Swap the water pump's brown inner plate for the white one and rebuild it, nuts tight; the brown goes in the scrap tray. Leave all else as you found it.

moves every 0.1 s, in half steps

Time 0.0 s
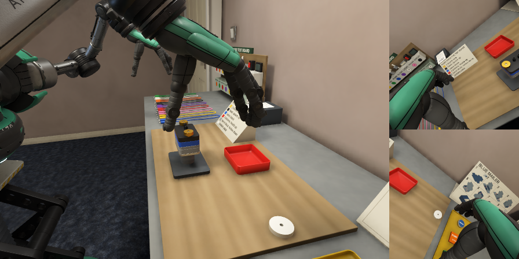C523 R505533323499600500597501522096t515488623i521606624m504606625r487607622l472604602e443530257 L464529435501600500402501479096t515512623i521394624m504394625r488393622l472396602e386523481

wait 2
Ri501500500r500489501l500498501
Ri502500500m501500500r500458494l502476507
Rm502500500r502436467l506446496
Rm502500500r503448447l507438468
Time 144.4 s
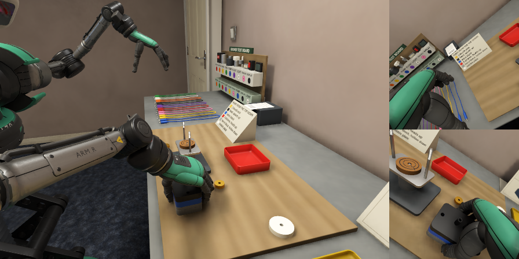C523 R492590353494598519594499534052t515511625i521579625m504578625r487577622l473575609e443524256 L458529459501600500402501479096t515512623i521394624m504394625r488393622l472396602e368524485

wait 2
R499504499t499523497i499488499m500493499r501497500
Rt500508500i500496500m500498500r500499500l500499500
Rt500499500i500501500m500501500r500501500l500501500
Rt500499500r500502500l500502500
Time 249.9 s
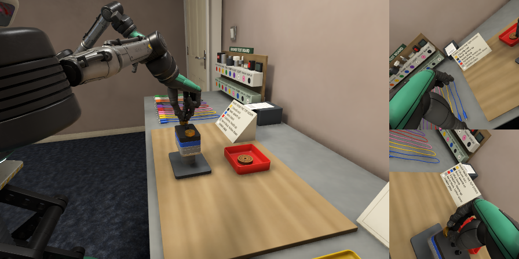C523 R490558400499600500574501568004t514539624i523558626m506558625r490540566l478539559e459513299 L458529459501600500402501479096t515512623i521394624m504394625r488393622l472396602e368525485

R500516500501616499500e494472574
R499516501500618500500t503492502e490482592
R500516503500618500500t504491502e485494604
R499514501500618500500t502495501e478502611
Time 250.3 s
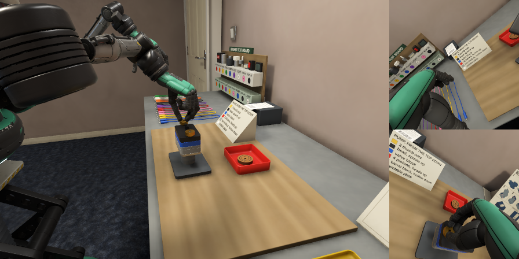C523 R490559400499600501600501491007t515535625i523558626m506557624r490540566l478539559e457509317 L458529459501600500402501479096t515512623i521394624m504394625r488393622l472396602e368525485

R499514501500616500500e471512613
R499514501499614499500t501496500m500502502e464524611
R499504501499580499500e470518579
R500492503499532499500m500503503
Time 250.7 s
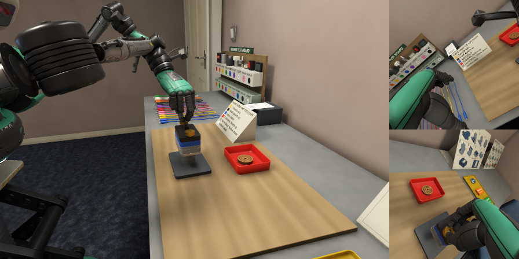C523 R490558400500600500567500426009t516534624i523558626m506557624r490540566l478539559e451511337 L458529459501600500402501479096t515512623i521394624m504394625r488393622l472396602e368525485

R501490501501470499500t500498500i501500499
R501492499501420499500t499503500
R500496497501392499500m500499499e534478394
R499498499500386497500t499503500i500500501
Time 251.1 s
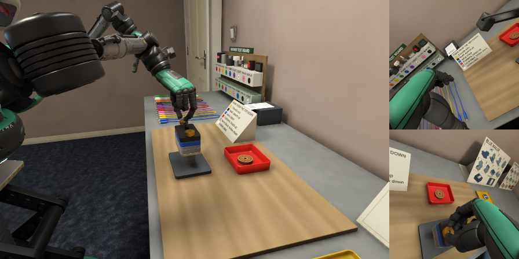C523 R491557400499600500588501453011t516533625i524558625m506559627r490540566l478539559e455508325 L458529459501600500402501479096t515512623i521394624m504394625r488393622l472396602e368525485

R500498500499384499500
R500502500500384500500e518516399
R500500500500386500500
R499500499500386500500
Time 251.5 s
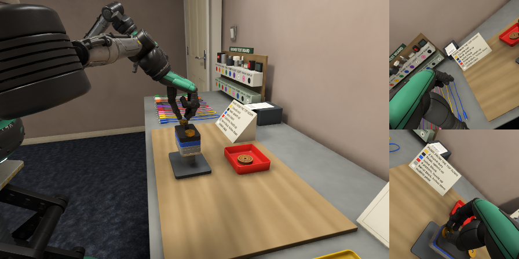C523 R490557400500600499590501544008t515535625i524558626m506558626r490540566l478539559e459510304 L458529459501600500402500479096t515512623i521394624m504394625r488393622l472396602e368525485

R499498499501388501500e505540442
R501500499501392501500
R503500500501394501500
R500502500501396501500
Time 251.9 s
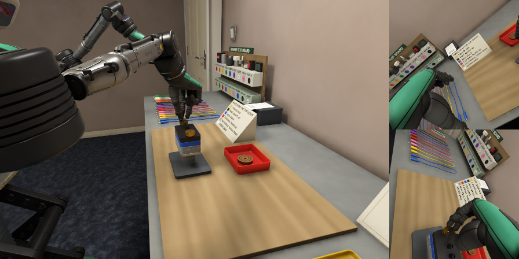C523 R490557400500600499541501591008t515535625i524558626m506558626r490540566l478539559e460519297 L458529459501600500402501479096t515512623i521394624m504394625r488393622l472396602e368525485

R500500500501394501500
R499500499500388500500
R497500500500388500500e496508598
R497500500500396500500
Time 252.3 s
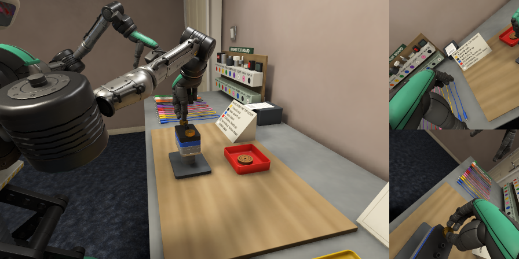C523 R490557400500600500456500590008t515535625i524558626m506558626r490540566l478539559e460525311 L458529459501600500402501479096t515512623i521394624m504394625r488393622l472396602e368525485

R499500501500408500500
R497510500500440500500
R497520497499480499500
R501518496497530497500
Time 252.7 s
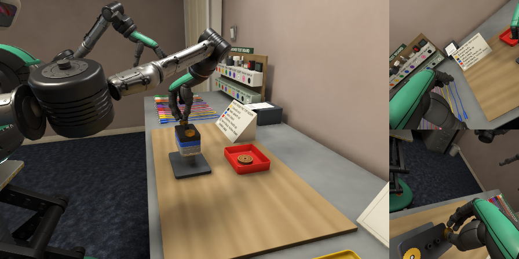C523 R489558400500600501422499563008t515536624i524558626m506558626r490540566l478539559e457524327 L458529459501600500402501479096t515512623i521394624m504394625r488393622l472396602e368525485

R504518498499572499500e525520400
R506516500500598500500e522514378
R504516498500610500500e511502384
R501516499501612501500m500498499e503490404
